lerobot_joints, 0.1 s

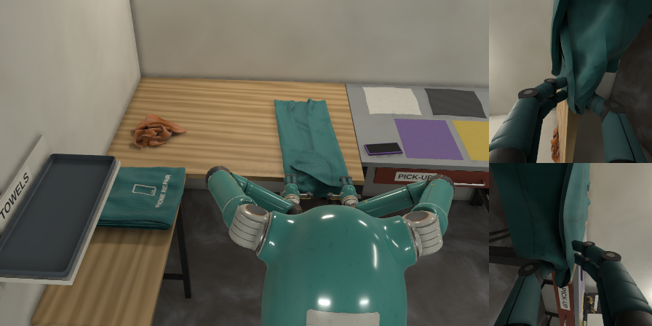R joints 92 51 -99 117 -15 -88 116, 597 -118 807, 98 1 -22, 22 0 98, 1, tips 0 -10 147, 12 8 147, -12 8 148. L joints 94 46 -101 112 -15 -90 118, 604 96 802, 98 0 -19, -19 0 -98, 7, tips 0 13 146, 12 -11 148, -12 -11 148. Torso joints 383. Base. Camera -856 212 2074, 77 4 -63, 5 -100 0
{"right_j1.pos": 92.2, "right_j2.pos": 51.3, "right_j3.pos": -98.7, "right_j4.pos": 116.5, "right_j5.pos": -15.4, "right_j6.pos": -87.9, "right_j7.pos": 115.5, "right_grip.pos": 1, "right_thumb_x.pos": 0.0, "right_thumb_y.pos": -10.4, "right_thumb_z.pos": 146.7, "right_index_x.pos": 11.5, "right_index_y.pos": 8.2, "right_index_z.pos": 147.3, "right_middle_x.pos": -11.5, "right_middle_y.pos": 7.7, "right_middle_z.pos": 148.0, "left_j1.pos": 94.1, "left_j2.pos": 45.9, "left_j3.pos": -100.8, "left_j4.pos": 111.9, "left_j5.pos": -14.7, "left_j6.pos": -89.9, "left_j7.pos": 118.0, "left_grip.pos": 5, "left_thumb_x.pos": 0.0, "left_thumb_y.pos": 12.8, "left_thumb_z.pos": 146.1, "left_index_x.pos": 11.5, "left_index_y.pos": -11.3, "left_index_z.pos": 148.1, "left_middle_x.pos": -11.5, "left_middle_y.pos": -11.0, "left_middle_z.pos": 148.3, "t1.pos": 383.5, "forward.pos": 0.0, "left.pos": 0.0, "turn_left.pos": 0.0}

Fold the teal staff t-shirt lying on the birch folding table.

{"right_j1.pos": 92.3, "right_j2.pos": 51.3, "right_j3.pos": -98.7, "right_j4.pos": 116.5, "right_j5.pos": -15.4, "right_j6.pos": -87.8, "right_j7.pos": 115.5, "right_grip.pos": 0, "right_thumb_x.pos": 0.0, "right_thumb_y.pos": -8.4, "right_thumb_z.pos": 145.7, "right_index_x.pos": 11.5, "right_index_y.pos": 2.4, "right_index_z.pos": 146.9, "right_middle_x.pos": -11.5, "right_middle_y.pos": -0.3, "right_middle_z.pos": 147.0, "left_j1.pos": 94.1, "left_j2.pos": 45.9, "left_j3.pos": -100.9, "left_j4.pos": 111.7, "left_j5.pos": -14.5, "left_j6.pos": -89.6, "left_j7.pos": 118.0, "left_grip.pos": 0, "left_thumb_x.pos": 0.0, "left_thumb_y.pos": -15.3, "left_thumb_z.pos": 131.1, "left_index_x.pos": 11.5, "left_index_y.pos": 12.7, "left_index_z.pos": 136.1, "left_middle_x.pos": -11.5, "left_middle_y.pos": 14.0, "left_middle_z.pos": 136.3, "t1.pos": 383.4, "forward.pos": 0.2, "left.pos": 0.0, "turn_left.pos": 0.0}
